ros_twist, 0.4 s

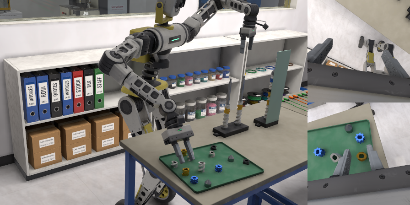R 498 -519 73, 62 -26 -74, -39 -92 0, 36. L 378 317 333, 0 0 -100, 0 -100 0, 110. Base. Camera 1030 -1572 741, -51 78 -36, 83 56 4

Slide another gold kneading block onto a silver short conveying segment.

right_twist: {linear: {x: 0.000, y: -0.002, z: -0.068}, angular: {x: 0.00, y: 0.00, z: 0.00}}
right_gripper: {position: 0.036}
left_twist: {linear: {x: 0.000, y: 0.000, z: 0.000}, angular: {x: 0.00, y: 0.00, z: 0.00}}
left_gripper: {position: 0.110}
cmd_vel: {linear: {x: 0.000, y: 0.000}, angular: {z: 0.000}}
